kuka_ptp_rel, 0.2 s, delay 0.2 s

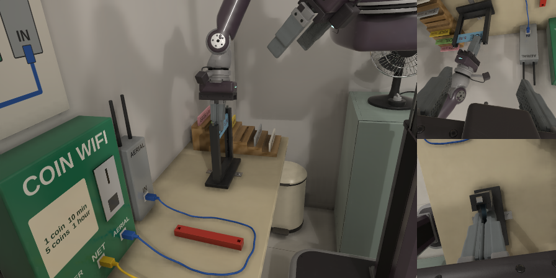R joints -40 79 -8 78 29 24 105, 432 178 173, -1 25 -97, 100 -1 -1, 5. L joints 79 -2 36 137 65 46 12, 234 313 404, 61 -29 -73, 45 89 2, 94. Torso joints 933. Camera 200 915 483, 31 -86 -41, -95 -30 -7

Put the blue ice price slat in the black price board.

R: PTP_REL {A1 0.01, A2 6.59, A3 0.08, A4 -6.84, A5 -0.19, A6 0.15, A7 0.20}
R: GRIP(0.0)
